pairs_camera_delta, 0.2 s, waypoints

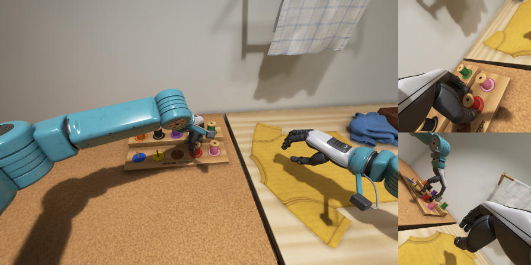R 260 56 496, -33 31 89, -46 -88 13, 24, tips 15 27 124, 21 66 125, 4 66 125. L -11 37 573, 2 76 65, -27 63 -73, 45, tips 15 -17 124, 22 -77 125, 4 -77 125. Base. Head 0 40. Camera 1259, 0 -76 -64

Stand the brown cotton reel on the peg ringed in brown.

R: grip=+1 thumb thumb_x=+0 thumb_y=-1 thumb_z=+0 index index_x=+0 index_y=+0 index_z=+0 middle middle_x=+0 middle_y=+0 middle_z=+0 | L: position x=-1 y=-18 z=-15 rotation rx=+0.1 ry=-0.2 rz=+0.3 grip=+1 thumb thumb_x=+0 thumb_y=-1 thumb_z=+0 index index_x=+0 index_y=+0 index_z=+0 middle middle_x=+0 middle_y=+0 middle_z=+0 | base forward=+0 left=+0 turn_left=+0.0
